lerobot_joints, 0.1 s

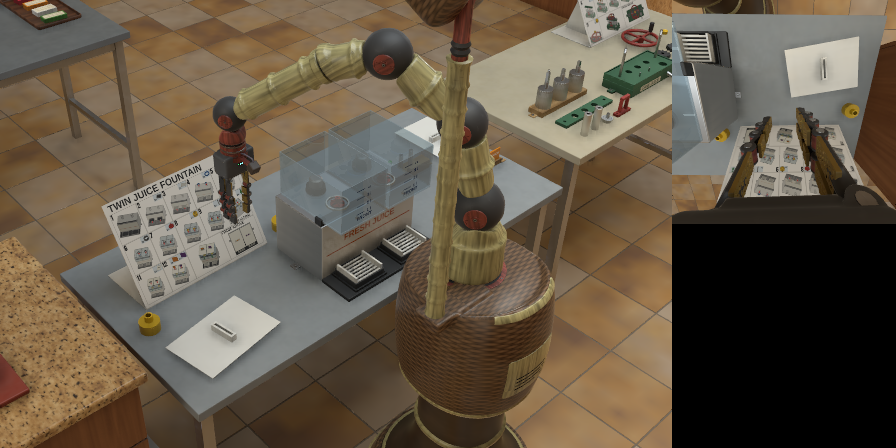R joints -36 14 25 84 0 57 33, 513 354 292, -1 0 -100, -6 100 0, 40. Torso joints 192. Base. Camera -985 1368 1616, 59 -53 -61, -66 -75 1
{"j1.pos": -36.1, "j2.pos": 14.1, "j3.pos": 25.0, "j4.pos": 84.5, "j5.pos": 0.2, "j6.pos": 56.7, "j7.pos": 32.7, "grip.pos": 30, "t1.pos": 191.6, "forward.pos": 0.0, "left.pos": 0.0, "turn_left.pos": 0.0}

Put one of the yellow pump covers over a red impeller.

{"j1.pos": -39.5, "j2.pos": 21.0, "j3.pos": 24.3, "j4.pos": 78.5, "j5.pos": 0.5, "j6.pos": 55.8, "j7.pos": 31.8, "grip.pos": 30, "t1.pos": 191.6, "forward.pos": 0.0, "left.pos": 0.0, "turn_left.pos": 0.0}
